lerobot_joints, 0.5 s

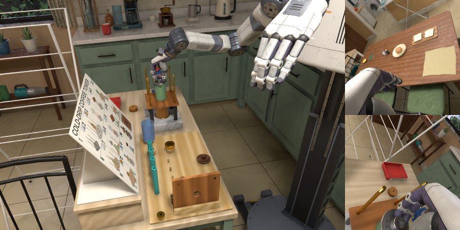R joints -27 43 38 113 17 -90 62, 318 -631 270, -1 -2 -100, 24 -97 1, 16, tips 15 31 124, 24 62 125, 6 60 125, -10 43 56, -22 42 51. L joints 99 29 -74 108 67 -98 74, 539 57 562, 0 0 -100, -100 0 0, 96, tips 15 12 123, 21 -106 124, 4 -106 125, -13 -107 122, -28 -104 102. Torso joints 870. Base. Camera 999 305 773, -53 -67 -52, -76 64 -5
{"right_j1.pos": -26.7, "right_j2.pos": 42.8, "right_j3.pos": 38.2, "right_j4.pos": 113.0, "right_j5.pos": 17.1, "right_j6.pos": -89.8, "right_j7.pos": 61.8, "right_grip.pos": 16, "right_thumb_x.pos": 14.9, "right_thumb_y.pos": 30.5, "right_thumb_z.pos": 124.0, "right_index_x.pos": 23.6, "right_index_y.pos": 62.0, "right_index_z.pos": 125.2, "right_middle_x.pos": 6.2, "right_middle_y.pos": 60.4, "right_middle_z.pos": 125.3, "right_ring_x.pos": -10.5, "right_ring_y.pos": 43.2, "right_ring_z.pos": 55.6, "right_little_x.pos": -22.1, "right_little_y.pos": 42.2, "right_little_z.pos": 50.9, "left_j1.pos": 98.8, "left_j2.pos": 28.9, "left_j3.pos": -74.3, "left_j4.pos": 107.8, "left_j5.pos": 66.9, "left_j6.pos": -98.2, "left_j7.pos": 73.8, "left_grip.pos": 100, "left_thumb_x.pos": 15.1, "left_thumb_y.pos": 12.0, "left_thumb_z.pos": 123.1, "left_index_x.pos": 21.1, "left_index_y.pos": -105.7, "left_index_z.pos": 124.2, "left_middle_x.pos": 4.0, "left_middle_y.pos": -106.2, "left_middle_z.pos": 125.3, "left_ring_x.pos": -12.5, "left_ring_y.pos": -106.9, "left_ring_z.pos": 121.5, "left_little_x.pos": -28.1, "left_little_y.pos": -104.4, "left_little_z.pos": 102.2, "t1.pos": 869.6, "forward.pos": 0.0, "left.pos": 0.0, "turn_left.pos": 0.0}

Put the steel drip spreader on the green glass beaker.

{"right_j1.pos": -27.6, "right_j2.pos": 41.4, "right_j3.pos": 40.0, "right_j4.pos": 107.9, "right_j5.pos": 15.6, "right_j6.pos": -86.1, "right_j7.pos": 61.3, "right_grip.pos": 1, "right_thumb_x.pos": 15.3, "right_thumb_y.pos": 41.5, "right_thumb_z.pos": 121.0, "right_index_x.pos": 22.6, "right_index_y.pos": 55.7, "right_index_z.pos": 123.3, "right_middle_x.pos": 6.0, "right_middle_y.pos": 55.1, "right_middle_z.pos": 123.2, "right_ring_x.pos": -10.7, "right_ring_y.pos": 43.6, "right_ring_z.pos": 55.4, "right_little_x.pos": -21.4, "right_little_y.pos": 41.4, "right_little_z.pos": 51.6, "left_j1.pos": 98.8, "left_j2.pos": 28.8, "left_j3.pos": -74.4, "left_j4.pos": 107.7, "left_j5.pos": 66.9, "left_j6.pos": -98.2, "left_j7.pos": 73.8, "left_grip.pos": 100, "left_thumb_x.pos": 15.1, "left_thumb_y.pos": 12.0, "left_thumb_z.pos": 123.1, "left_index_x.pos": 21.1, "left_index_y.pos": -105.7, "left_index_z.pos": 124.2, "left_middle_x.pos": 4.0, "left_middle_y.pos": -106.2, "left_middle_z.pos": 125.3, "left_ring_x.pos": -12.5, "left_ring_y.pos": -106.9, "left_ring_z.pos": 121.5, "left_little_x.pos": -28.1, "left_little_y.pos": -104.4, "left_little_z.pos": 102.2, "t1.pos": 869.6, "forward.pos": 0.0, "left.pos": 0.0, "turn_left.pos": 0.0}
